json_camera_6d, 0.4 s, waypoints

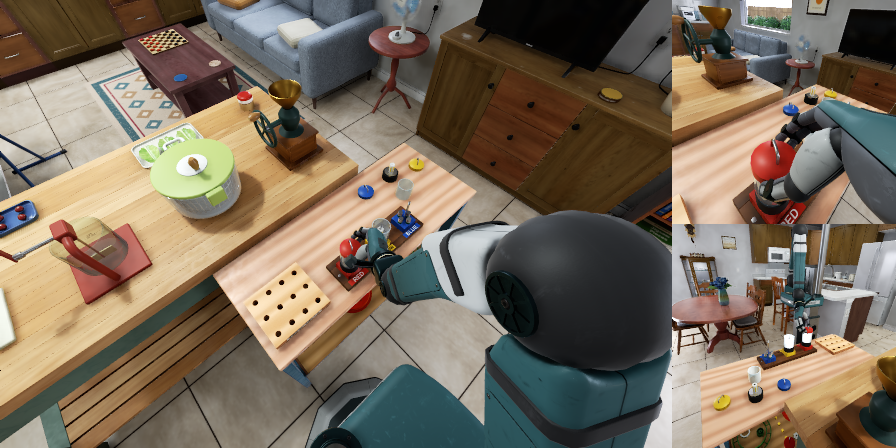R 45 63 752, -53 23 81, 39 -79 48, 50, tips 13 11 124, 24 77 126, 6 75 124. Base. Head 50 57. Camera 805, 0 -54 -84
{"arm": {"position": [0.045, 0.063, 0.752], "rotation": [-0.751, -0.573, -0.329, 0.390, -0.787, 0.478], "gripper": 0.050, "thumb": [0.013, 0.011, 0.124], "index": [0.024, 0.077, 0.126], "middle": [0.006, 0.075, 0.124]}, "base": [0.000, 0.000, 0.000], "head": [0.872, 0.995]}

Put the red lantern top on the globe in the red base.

{"arm": {"position": [0.044, 0.064, 0.752], "rotation": [-0.796, -0.525, -0.301, 0.346, -0.803, 0.486], "gripper": 0.058, "thumb": [0.013, 0.007, 0.124], "index": [0.024, 0.083, 0.126], "middle": [0.006, 0.082, 0.125]}, "base": [0.000, 0.000, 0.000], "head": [0.871, 0.995]}
